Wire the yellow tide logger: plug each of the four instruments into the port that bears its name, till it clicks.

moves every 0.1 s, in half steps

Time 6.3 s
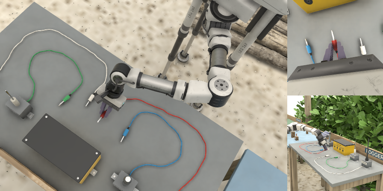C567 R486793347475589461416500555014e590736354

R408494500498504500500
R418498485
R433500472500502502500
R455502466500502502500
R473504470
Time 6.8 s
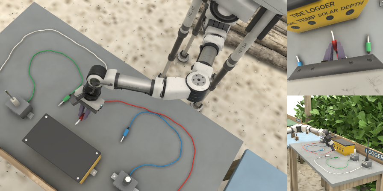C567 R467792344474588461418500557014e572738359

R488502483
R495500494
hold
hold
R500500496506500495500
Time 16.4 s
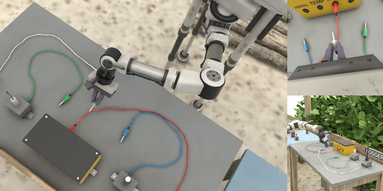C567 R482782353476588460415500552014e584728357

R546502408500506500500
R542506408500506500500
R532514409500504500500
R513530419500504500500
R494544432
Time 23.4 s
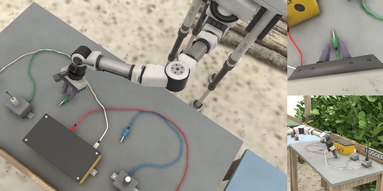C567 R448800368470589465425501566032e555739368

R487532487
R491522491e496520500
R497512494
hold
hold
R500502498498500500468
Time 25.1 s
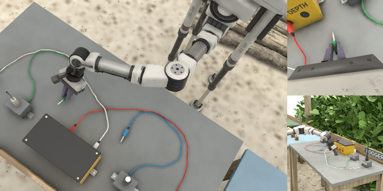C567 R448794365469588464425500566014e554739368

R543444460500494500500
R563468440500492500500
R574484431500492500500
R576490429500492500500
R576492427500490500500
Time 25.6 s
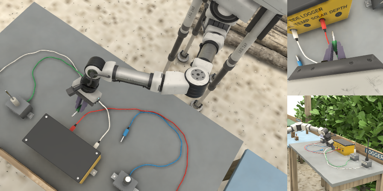C567 R466787348471588462421500561014e571733361

R572498428500490498500
R556510429500494498500e552512479
R536524431500496500500
R513532445
R497528466
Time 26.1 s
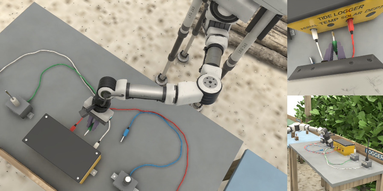C567 R476792331473588461418500557014e583736356

R495516484
R498504496
hold
hold
R494498497
R491498491502498500500
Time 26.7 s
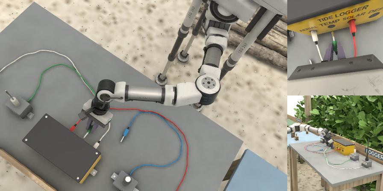C567 R475793330473588461418500557014e582737356

R489498487
R491500485
R491500485
R488500483
R486500483
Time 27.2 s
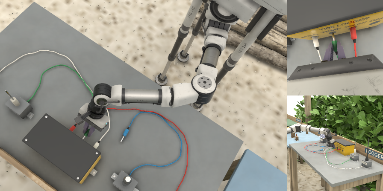C567 R472793326474588461417500556014e578738356

R486500481
R486500479
R486500479
R486500479
R484502473
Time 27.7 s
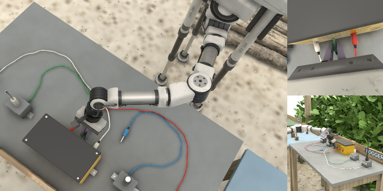C567 R470793322475589463417500556014e574739358

hold
R491500487
hold
hold
R498500496
R502500502
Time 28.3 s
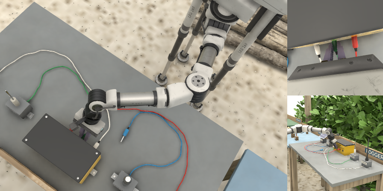C567 R469793321474589462417500556014e573739358

R502500504
hold
hold
R500498500500500500500
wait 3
R500500502500500500518
hold
hold
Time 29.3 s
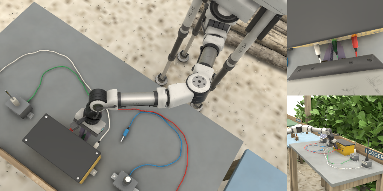C567 R469793321473588461417500556014e574739358

hold
hold
hold
hold
hold
R509484507
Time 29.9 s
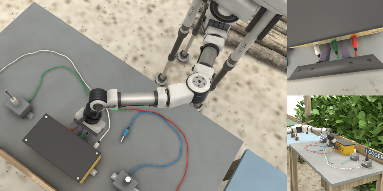C567 R469793321473588461417500556032e574739358

R517470517
R534460525
R551460530500498500500
R571474530500494498500
R585492529500492498500
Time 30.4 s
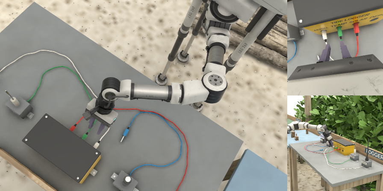C567 R483784329475588460416501554032e586732356

R593504526500492500500
R594510524500492500500
R594512522502490500500
R590514522502490500500
R582522517
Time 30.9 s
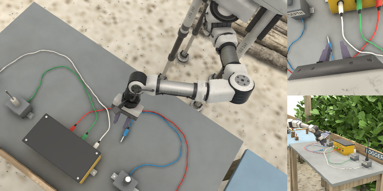C567 R508787335478588458412500547032e609728354

R569532508500496498500
R542538496
R515536491
R501524494
hold
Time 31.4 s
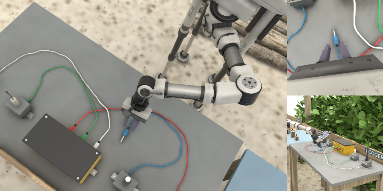C567 R515795334479588458411501546032e617730354

hold
hold
R495510494500498500500
R491522489e489522493
R489532485500498502500e489526493
R491536485500498502500e487526493
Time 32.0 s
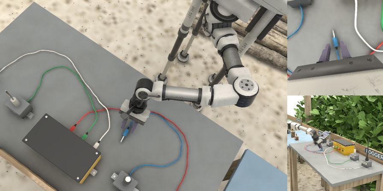C567 R514799332479588458411500545032e616734353

R493530487e490520495
R495520490
R498510496
hold
R500500500
R500500500500500500468
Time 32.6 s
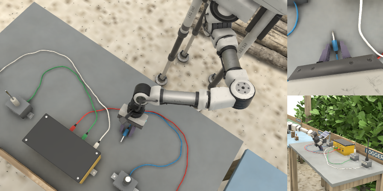C567 R513804330479588458410500544032e614737352

hold
hold
hold
hold
hold
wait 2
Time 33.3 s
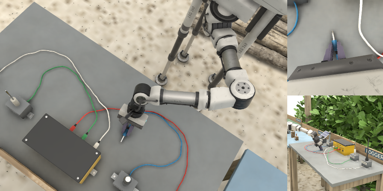C567 R513804330479588458410500544014e614737352

R500480500
R496458500
R481440508
R458434520500502500500
R431452532500504500500
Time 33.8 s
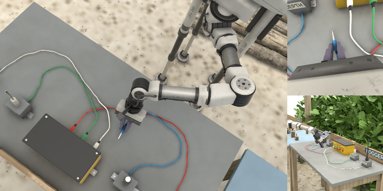C567 R508792332479588458411500545014e611731354

R409478540500506500500
R399492543500508498500
R397496545500508500500
R400496547500508500500
R399496545498508500500
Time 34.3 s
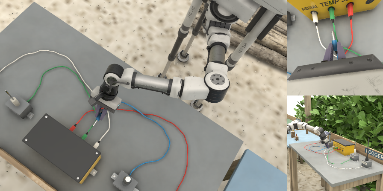C567 R482788344477588460414501551014e585730356

R399496545498508500500
R399498541500508502500
R405508518500506502500
R415520495500504500500
R440524477
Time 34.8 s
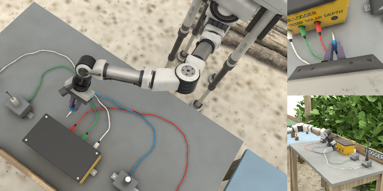C567 R456790351475588461417501556014e561735365

R466522473
R486512479
hold
R500500498
hold
hold
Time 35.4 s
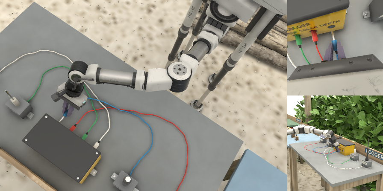C567 R451793347474588461417501556014e556738367

hold
R498500496500502502500
R493500493498504502500
R493500489
R491500489
R491500485
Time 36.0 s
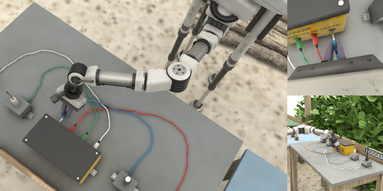C567 R449793345473588460418500557014e556738368

R488500483
R488500481
R486500481
R486500479
R486502477
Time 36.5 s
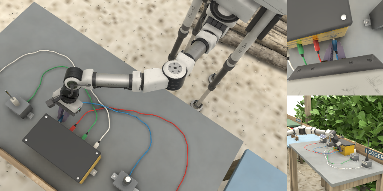C567 R446793340473588461418500557014e552740370

R486502477
R484502475
R486502479
hold
R493502489
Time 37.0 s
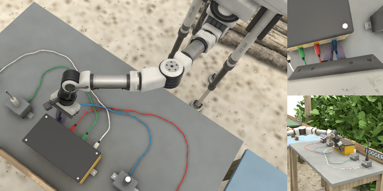C567 R445792338474588461418501557014e550741372

hold
hold
R498502496
R502502502
R504502504
hold
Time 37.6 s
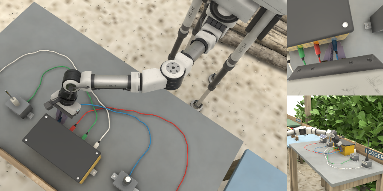C567 R445793338472587460418500557014e551740370

hold
R500500500500500500500
hold
hold
hold
R500500500
hold
hold
hold
R500500500500500500518
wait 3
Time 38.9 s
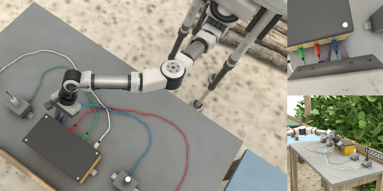C567 R445793338472587460418500557032e551740371

hold
hold
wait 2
R507486507
R512470517
R518454527
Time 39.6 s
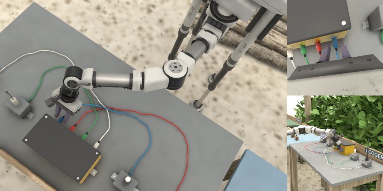C567 R446788341472587460418500558032e553738370

R523446534502500498540
R530440542502500500540
R532440549500500500540
R535446551500500500540
R532454549500500500540
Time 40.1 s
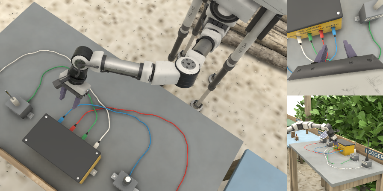C567 R455773353472587460418500558060e561727368

R526466540500500498540
R519476529502500498540
R509488515502500500529
hold
hold
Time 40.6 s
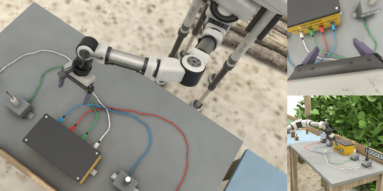C567 R458769358472588461418500558110e564723367

hold
hold
hold
hold
hold
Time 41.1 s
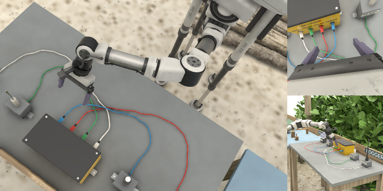C567 R458769358472588461418500558110e564723367

hold
hold
hold
hold
hold
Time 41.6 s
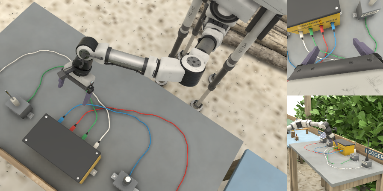C567 R458769358472588461418500558110e564723367

done
